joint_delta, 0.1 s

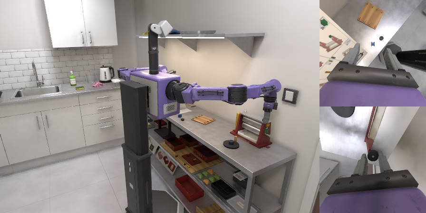R joints 114 73 62 78 66 104 -140, 514 -526 184, 0 0 -100, 94 34 0, 34. L joints 104 89 81 129 91 74 -53, 424 233 233, 21 -54 -82, -93 -36 0, 72. Torso joints 823. Base. Camera -703 -1052 691, 57 75 -33, 79 -61 -2

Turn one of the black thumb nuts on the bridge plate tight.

R489474500468511494496499 L500498500499500499501500 B500500499
